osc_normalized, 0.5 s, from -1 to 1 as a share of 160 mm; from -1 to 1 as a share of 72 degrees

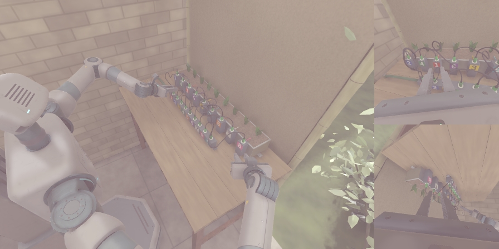R 655 -325 216, 50 63 -59, -78 63 0, 30. L 728 309 171, 88 19 -44, 21 -98 -1, 24. Base. Camera 219 -555 885, 40 56 -73, 81 -59 -1

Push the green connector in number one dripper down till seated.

[-0.002, 0.000, 0.002, 0.000, 0.000, 0.000, 0.53, 0.526, 0.119, -0.165, 0.000, -0.004, 0.010, 0.62, 0.000, 0.000, 0.000]
